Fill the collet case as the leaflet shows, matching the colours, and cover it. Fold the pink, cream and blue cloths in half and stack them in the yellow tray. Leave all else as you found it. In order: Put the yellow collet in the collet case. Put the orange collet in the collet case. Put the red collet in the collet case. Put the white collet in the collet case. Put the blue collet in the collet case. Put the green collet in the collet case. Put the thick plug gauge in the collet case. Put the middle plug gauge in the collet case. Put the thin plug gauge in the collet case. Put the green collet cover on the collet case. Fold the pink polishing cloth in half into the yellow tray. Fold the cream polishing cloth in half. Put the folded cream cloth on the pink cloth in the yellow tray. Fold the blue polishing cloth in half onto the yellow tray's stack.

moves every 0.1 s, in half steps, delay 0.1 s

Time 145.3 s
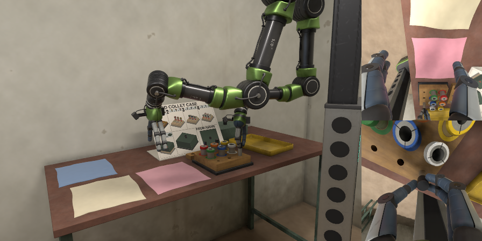C511 R567590551500600500545500590014t500484644i512516646m488516646e659529588 L474568495500600500460500592126t500575645i512426647m488426647e565525492

R502514499
R502512499
R502512501
R502512501
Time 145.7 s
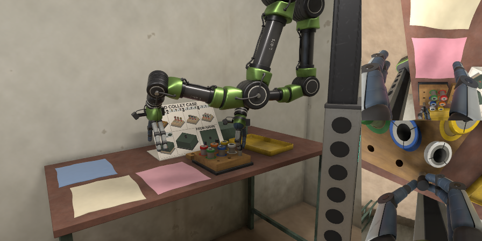C511 R567593551500600500545500590014t500484644i512516646m488516646e658529588 L474568495500600500460500592126t500575645i512426647m488426647e565525492

R504514501
R504514499
R504514499
R502512499
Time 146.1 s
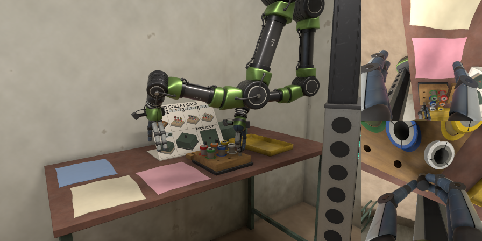C511 R567596551500600500545500590014t500484644i512516646m488516646e658529588 L474568495500600500460500592126t500575645i512426647m488426647e565525492

R502510501
R502508501
R502506501
R502506501
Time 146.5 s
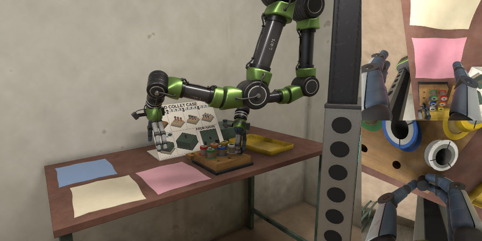C511 R567597551500600500544500590014t500484644i512516646m488516646e658529588 L474568495500600500460500592126t500575645i512426647m488426647e565525492

R502498501
hold
hold
hold
hold
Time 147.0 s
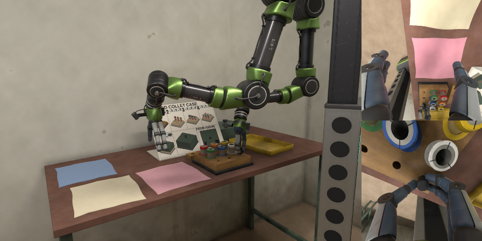C511 R567597551500600500545500590014t500484644i512516646m488515645e658529588 L474568495500600500460500592126t500575645i512426647m488426647e565525492

hold
Rt500506498i500494498m500495499
Rt500501500i500499500m500499500
Rt500499500i500501500m500501500
Rt500498500i500502500m500502500
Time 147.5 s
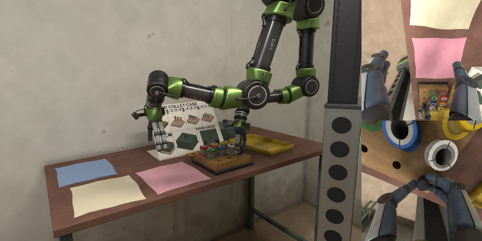C511 R567597551500600500545500590016t500483644i512516646m488516646e658529588 L474568495500600500460500592126t500575645i512426647m488426647e565525492

Rt500497500i500504500m500504500
Rt500495500i500506500m500505500
Rt500494500i500506500m500506500
Rt500495500
Rt500497501
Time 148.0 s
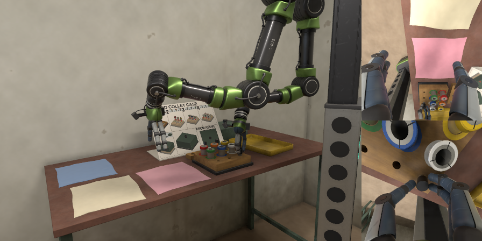C511 R567597551500600500545500590026t500478644i512522646m488521646e658529588 L474568495500600500460500592126t500575645i512426647m488426647e565525492

Rt500498501
Rm500501501
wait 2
R504480501
R503460503
R497440518
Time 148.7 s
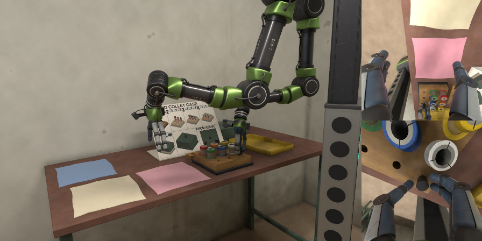C511 R567597551500600500545500590033t500475645i512524646m488525647e658529588 L474568495500600500460500592126t500575645i512426647m488426647e565525492

R488432537
R476448561498504499500
R468468582499506498500
R464488596500506500500
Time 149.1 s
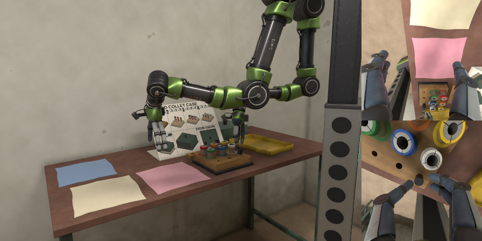C511 R565587556500600500545500589033t500475645i512524646m488524647e658529588 L474568495500600500460500592126t500575645i512426647m488426647e565525492

R462496603500506500500
R462498605500506500500
R460498606502508499500
R462498605502508499500
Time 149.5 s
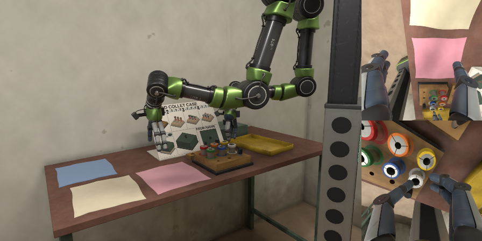C511 R558586571500600499548501588033t500475645i512524646m488524647e654529587 L474568495500600500460500592126t500575645i512426647m488426647e565525492

R460500606502508501500
R462500605
R462502603501506502500i500501500
R468514589500506500500
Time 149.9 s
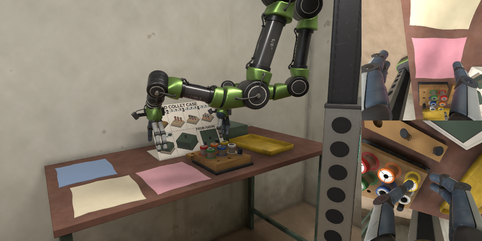C511 R552586588500600499552501586033t500475645i512524646m488524647e646529589 L474568495500600500460500592126t500575645i512426647m488426647e565525492

R475530572
R486540546
R492542523
R500540508
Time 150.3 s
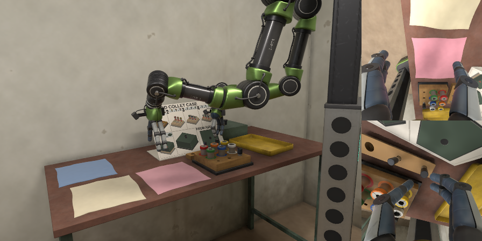C511 R547590601500600499554501584033t500475645i512525646m488524647e639528592 L474568495500600500460500592126t500575645i512426647m488426647e565525492

R501536502
R502530499
R502526499
R502520499
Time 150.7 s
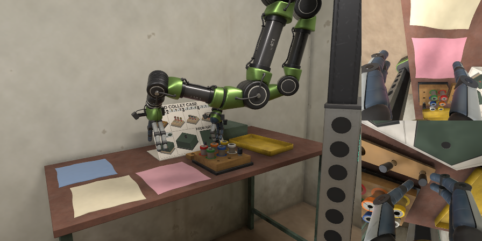C511 R546596602500600499554501584033t500475645i512525646m488524647e638527592 L474568495500600500460500592126t500575645i512426647m488426647e565525492

R504516501
hold
hold
hold
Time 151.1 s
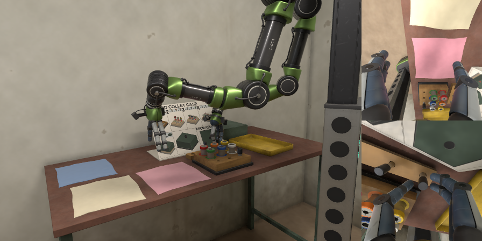C511 R546599602500600499554501584033t500475645i512525646m488524647e637527592 L474568495500600500460500592126t500575645i512426647m488426647e565525492

hold
R502500499t500503500i500497500m500497499
R501500498t500503499i500498500
Rt500503500i500498500m500496500
Rt500504500i500496500m500496500
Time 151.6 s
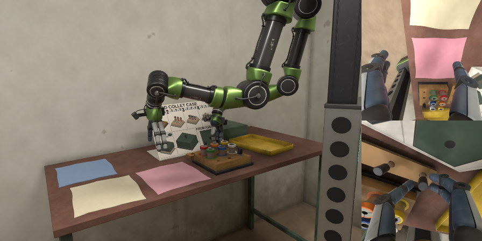C511 R546600602500600499554501584029t500477645i512523646m488522646e637527592 L474568495500600500460500592126t500575645i512426647m488426647e565525492

hold
Ri500498500
Rt500507498i500495499m500494499
Rt500501500i500499500m500499500
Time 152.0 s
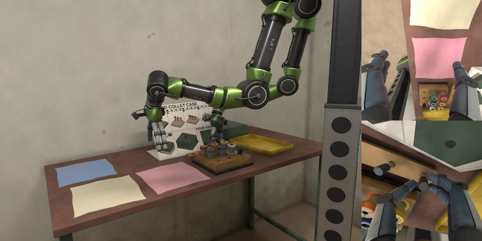C511 R546600602500600499554501584022t500480645i512520646m488519646e637527592 L474568495500600500460500592126t500575645i512426647m488426647e565525492

Rt500504499i500496499m500496499
Rt500499500i500501500m500501500
Rt500504499i500497499m500496499
Rt500499501i500499501m500500501
Rt500502500i500499500m500499500
Rt500505498i500496499m500496499
Rt500507497i500495498m500494498
Ri500495499
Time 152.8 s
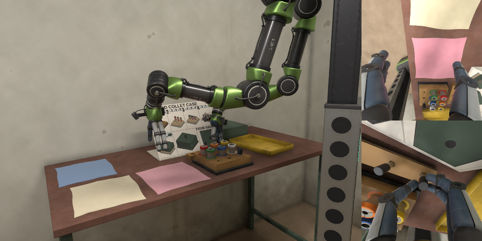C511 R546600602500600499554501584014t500485644i512516646m488515646e637527592 L474568495500600500460500592126t500575645i512426647m488426647e565525492

Rt500506498i500495499m500494498
hold
Rm500494498
Rt500507498i500495498
Rm500493498
Ri500494498
Rt500507497
Rt500508497m500492497
Ri500493498
hold
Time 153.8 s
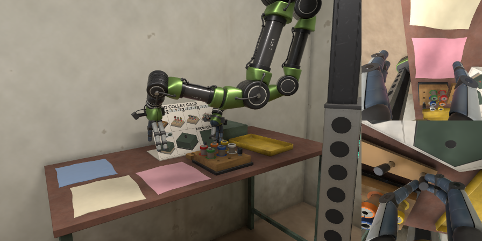C511 R546600602500600499554501584010t500487644i512514646m488514646e637527592 L474568495500600500460500592126t500575645i512426647m488426647e565525492

hold
R502494501t500509497m500491497
R502490501
R502484501
R504478499i500492497
R504470499
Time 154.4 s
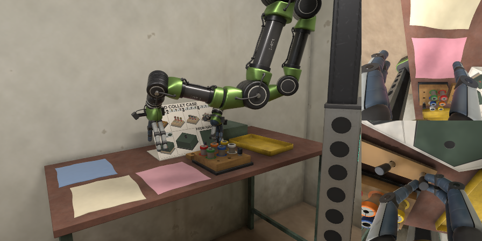C511 R546599602500600499554501584010t500487644i512514646m488514646e637527592 L474568495500600500460500592126t500575645i512426647m488426647e565525492

R502462499
R502446499
R502430499502500499500
R502414499
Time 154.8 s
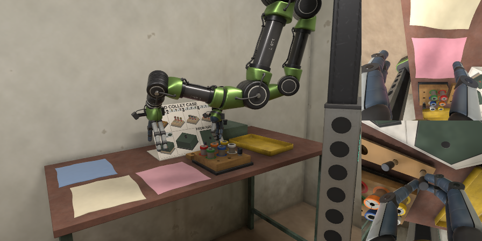C511 R546593602500600499554501584010t500487644i512514646m488514646e638527592 L474568495500600500460500592126t500575645i512426647m488426647e565525492

R504408493
R507422469
R510442441500498500500
R511468417500496500500
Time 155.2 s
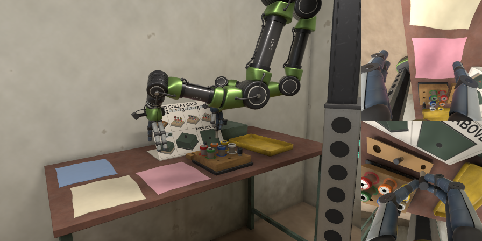C511 R546580600500600500554500584010t500487644i512514646m488514646e639528591 L474568495500600500460500592126t500575645i512426647m488426647e565525492

R514484404500494500500
R514494400500494500500
R514496400500494500500
R514498400498494501500
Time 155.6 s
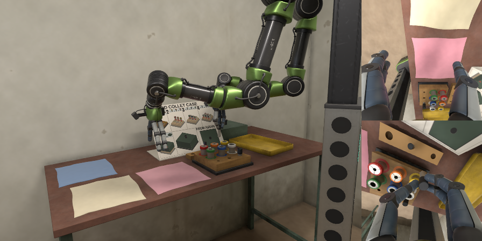C511 R548576586500600501552499586010t500487644i512514646m488514646e642528589 L474568495500600500460500592126t500575645i512426647m488426647e565525492

R514498400498494501500
R514498398498494501500
R516498397498494501500
R516498397498494501500
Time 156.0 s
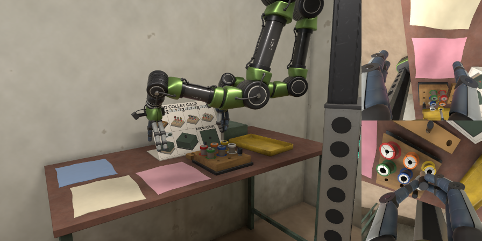C511 R550576570500600501549499587010t500487644i512514646m488514646e644528587 L474568495500600500460500592126t500575645i512426647m488426647e565525492

R516500397498494501500
R514502398498494501500
R514508404
R510528428500496500500
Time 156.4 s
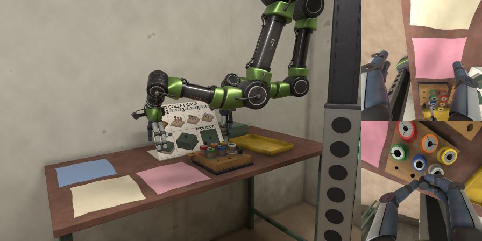C511 R552576553500600500546499589010t500487644i512514646m488514646e644528585 L474568495500600500460500592126t500575645i512426647m488426647e565525492

R508546456
R505554480
R504548493
R504532499
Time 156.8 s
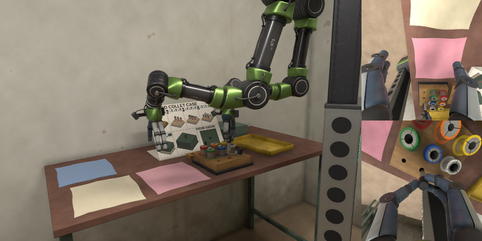C511 R552582543500600501545499589010t500487644i512514646m488514646e643528584 L474568495500600500460500592126t500575645i512426647m488426647e565525492

hold
hold
hold
hold
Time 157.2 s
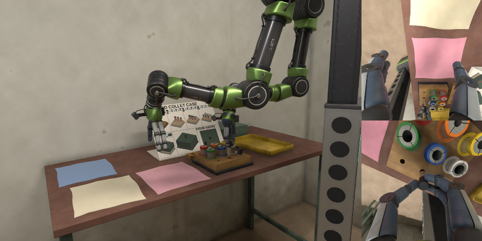C511 R553586543500600501545499590010t500487644i512514646m488514646e643528584 L474568495500600500460500592126t500575645i512426647m488426647e565525492

hold
R504502501
R504508499
R504512499
R504512499
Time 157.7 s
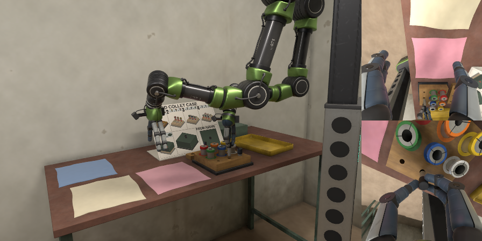C511 R553587543500600501545499590010t500487644i512514646m488514646e643528584 L474568495500600500460500592126t500575645i512426647m488426647e565525492

R504512501
R502514501
R502514501
R502514499
